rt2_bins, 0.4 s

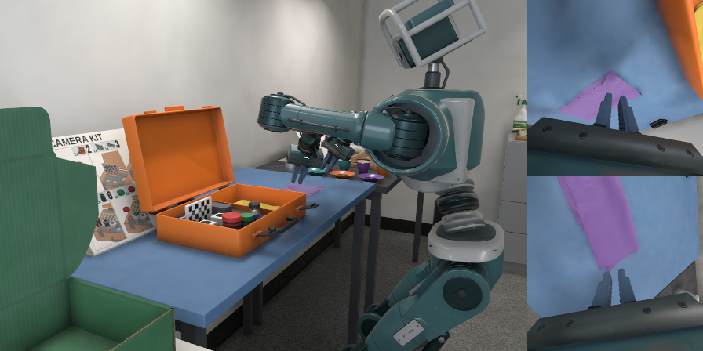R 429 -345 78, 49 0 -87, 86 -15 48, 13. L 444 -112 80, 37 -26 -89, 81 57 17, 13. Base. Camera -136 1273 417, 44 -87 -21, -89 -46 1

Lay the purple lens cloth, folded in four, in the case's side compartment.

0 139 131 139 133 162 106 225 126 120 138 139 164 168 225 128 128 128
